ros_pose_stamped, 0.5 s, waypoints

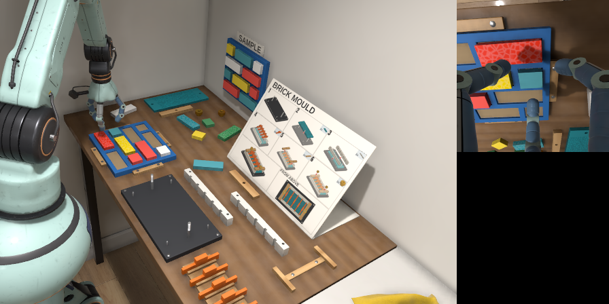R 276 372 75, 0 0 -100, 56 83 0, 62, tips 0 -38 146, 34 19 146, -35 20 146. Base. Camera -111 -809 844, 50 64 -58, 83 -56 9
pose: {position: {x: 0.2759, y: 0.3721, z: 0.0748}, orientation: {x: -0.291, y: -0.957, z: 0.001, w: 0.000}}
gripper: {position: 0.0619}
thumb: {thumb_x: 0.0000, thumb_y: -0.0381, thumb_z: 0.1464}
index: {index_x: 0.0337, index_y: 0.0186, index_z: 0.1462}
middle: {middle_x: -0.0347, middle_y: 0.0203, middle_z: 0.1463}
base: {forward: 0.0000, left: 0.0000, turn_left: 0.000}

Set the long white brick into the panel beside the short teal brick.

pose: {position: {x: 0.3910, y: 0.4955, z: 0.0631}, orientation: {x: -0.389, y: -0.921, z: 0.004, w: 0.000}}
gripper: {position: 0.0623}
thumb: {thumb_x: 0.0000, thumb_y: -0.0382, thumb_z: 0.1463}
index: {index_x: 0.0340, index_y: 0.0190, index_z: 0.1462}
middle: {middle_x: -0.0344, middle_y: 0.0203, middle_z: 0.1463}
base: {forward: -0.0001, left: -0.0001, turn_left: 0.000}
